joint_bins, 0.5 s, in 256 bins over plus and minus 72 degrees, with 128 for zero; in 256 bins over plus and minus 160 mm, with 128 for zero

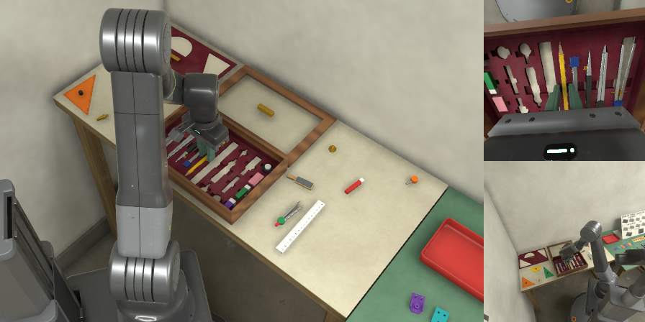R joints -71 35 104 0 41 -144, 251 359 24, 0 0 -100, -57 82 0, 17. Torso joints 370. Base. Camera 109 -518 1148, 16 59 -79, 97 -25 0

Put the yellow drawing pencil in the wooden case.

128 126 127 128 130 128 30 128 128 128 128
